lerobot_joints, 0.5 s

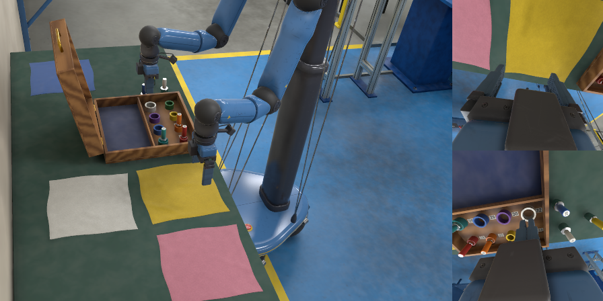R joints -19 18 92 0 -110 19, 512 -68 108, 0 0 -100, 0 -100 0, 5. L joints 30 17 98 0 -115 -30, 466 435 132, 0 0 -100, 0 -100 0, 94. Torso joints 780. Base. Camera 893 1482 1162, -33 -69 -64, -93 34 11
{"right_j1.pos": -19.0, "right_j2.pos": 17.7, "right_j3.pos": 92.0, "right_j4.pos": -0.1, "right_j5.pos": -109.8, "right_j6.pos": 19.2, "right_grip.pos": 6, "left_j1.pos": 29.6, "left_j2.pos": 16.8, "left_j3.pos": 97.7, "left_j4.pos": 0.0, "left_j5.pos": -114.5, "left_j6.pos": -29.6, "left_grip.pos": 100, "t1.pos": 779.6, "forward.pos": 0.0, "left.pos": 0.0, "turn_left.pos": 0.0}

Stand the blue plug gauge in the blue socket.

{"right_j1.pos": -9.5, "right_j2.pos": 14.7, "right_j3.pos": 95.5, "right_j4.pos": 0.0, "right_j5.pos": -110.3, "right_j6.pos": 9.8, "right_grip.pos": 31, "left_j1.pos": 29.7, "left_j2.pos": 16.8, "left_j3.pos": 97.6, "left_j4.pos": 0.0, "left_j5.pos": -114.5, "left_j6.pos": -29.7, "left_grip.pos": 100, "t1.pos": 779.6, "forward.pos": 0.0, "left.pos": 0.3, "turn_left.pos": 0.0}
